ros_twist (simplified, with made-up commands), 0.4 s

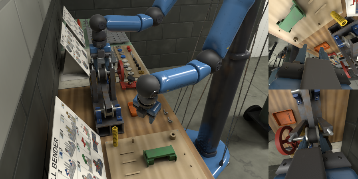R 617 -1 245, 0 0 -100, 100 1 0, 41. L 479 323 182, -14 -39 -91, 67 -71 20, 45. Base. Camera 692 954 758, -21 -80 -56, -97 24 1

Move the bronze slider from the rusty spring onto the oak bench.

right_twist: {linear: {x: -0.001, y: 0.001, z: 0.182}, angular: {x: 0.00, y: 0.00, z: 0.00}}
right_gripper: {position: 0.001}
left_twist: {linear: {x: 0.061, y: -0.117, z: 0.093}, angular: {x: -0.52, y: 0.37, z: 1.09}}
left_gripper: {position: 0.045}
cmd_vel: {linear: {x: 0.000, y: 0.000}, angular: {z: 0.000}}
